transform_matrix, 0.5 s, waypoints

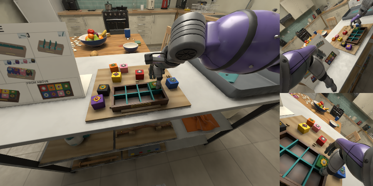R 511 -134 73, 1 -1 -100, 100 2 1, 55, tips 15 11 125, 24 81 125, 6 82 125, -10 42 57. L 362 363 274, 0 -1 -100, -91 42 0, 96, tips 15 12 123, 21 -106 124, 4 -106 125, -13 -107 122. Base. Head -10 46. Camera 205 -14 332, 68 -12 -72, -17 -99 0
right matrix: -0.023 1.000 0.007 0.511 1.000 0.023 -0.012 -0.134 -0.012 0.007 -1.000 0.073; gripper: 0.055; thumb: 0.015 0.011 0.125; index: 0.024 0.081 0.125; middle: 0.006 0.082 0.125; ring: -0.010 0.042 0.057
left matrix: -0.418 -0.908 -0.003 0.362 -0.908 0.418 -0.005 0.363 0.006 0.000 -1.000 0.274; gripper: 0.096; thumb: 0.015 0.012 0.123; index: 0.021 -0.106 0.124; middle: 0.004 -0.106 0.125; ring: -0.013 -0.107 0.122
base: 0.000 0.000 0.000
head: -0.170 0.806

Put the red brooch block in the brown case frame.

right matrix: 0.085 0.996 -0.001 0.612 0.996 -0.085 0.002 -0.091 0.002 -0.001 -1.000 0.089; gripper: 0.065; thumb: 0.015 0.006 0.125; index: 0.024 0.086 0.125; middle: 0.006 0.086 0.125; ring: -0.010 0.041 0.066
left matrix: -0.419 -0.908 -0.002 0.363 -0.908 0.419 -0.006 0.363 0.006 0.000 -1.000 0.274
